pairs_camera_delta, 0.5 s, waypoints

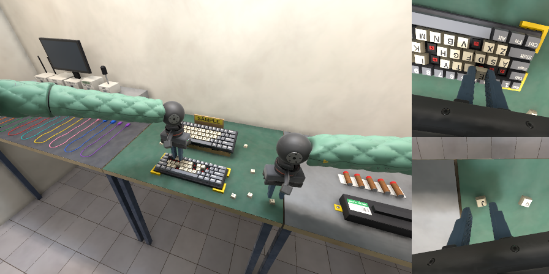R 240 198 620, 0 80 60, -99 -7 8, 28. L -119 83 767, 0 80 60, -93 -22 29, 16. Camera 577, 0 -80 -60

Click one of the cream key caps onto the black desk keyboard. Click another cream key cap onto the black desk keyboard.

R: position x=+0 y=+0 z=+0 | L: position x=+0 y=+2 z=+2 rotation rx=+0.4 ry=-1.6 rz=-1.2 grip=-16
